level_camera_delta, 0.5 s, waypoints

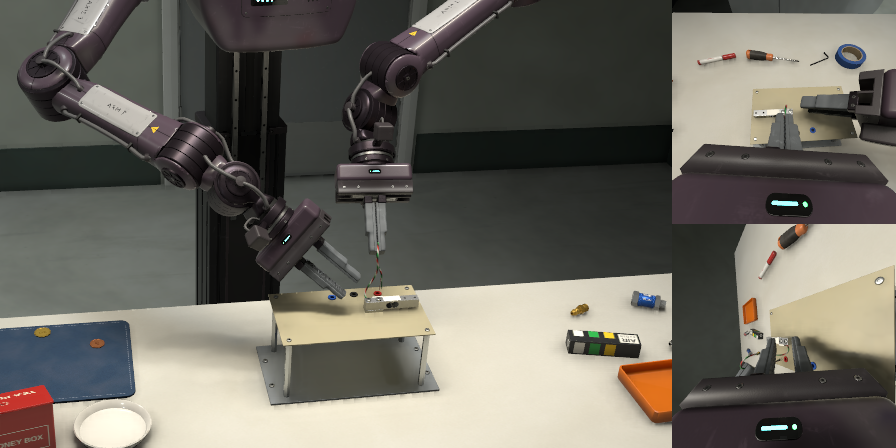R 65 857 1357, 80 57 -21, -60 78 -16, 22. L 110 824 1409, 8 67 -74, -100 3 -9, 1. Camera 1006, 3 49 87, 100 -6 0

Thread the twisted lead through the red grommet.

R500500500 L499501499504500501499
